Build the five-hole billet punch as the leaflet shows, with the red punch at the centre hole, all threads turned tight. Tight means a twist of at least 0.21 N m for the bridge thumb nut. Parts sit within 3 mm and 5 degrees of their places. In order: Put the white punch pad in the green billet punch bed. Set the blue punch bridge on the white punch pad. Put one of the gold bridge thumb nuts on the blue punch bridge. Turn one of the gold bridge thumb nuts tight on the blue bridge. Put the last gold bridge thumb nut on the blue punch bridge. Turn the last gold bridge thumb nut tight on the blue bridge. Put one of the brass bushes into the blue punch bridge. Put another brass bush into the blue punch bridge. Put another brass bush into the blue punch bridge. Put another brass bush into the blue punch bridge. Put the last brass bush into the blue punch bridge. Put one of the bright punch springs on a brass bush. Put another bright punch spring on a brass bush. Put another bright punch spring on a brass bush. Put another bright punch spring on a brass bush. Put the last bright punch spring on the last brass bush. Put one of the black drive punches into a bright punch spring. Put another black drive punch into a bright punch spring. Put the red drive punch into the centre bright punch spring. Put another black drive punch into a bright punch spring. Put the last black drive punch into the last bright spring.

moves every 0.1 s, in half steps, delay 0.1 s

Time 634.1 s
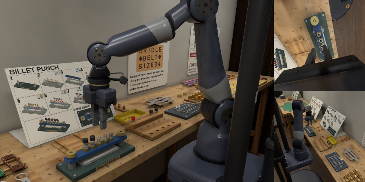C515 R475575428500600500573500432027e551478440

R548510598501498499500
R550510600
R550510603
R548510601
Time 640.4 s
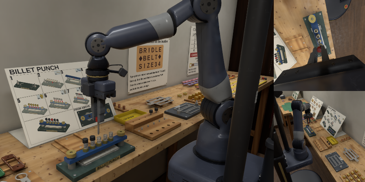C515 R472569418500600500574500432015e548479437

R503524503
R501526501
R501528501
R503528500
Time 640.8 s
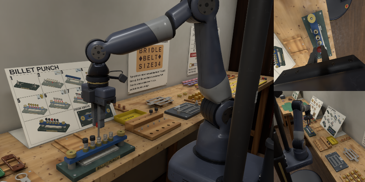C515 R472574419500600500574500432015e546480436

R503526500
R501526501
R501526501
R501516501
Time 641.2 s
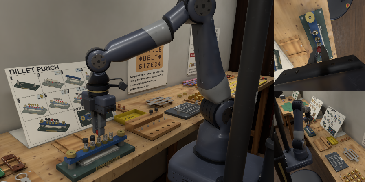C515 R472581419500600500574500433015e543481435

hold
hold
R501500501500500500512
hold
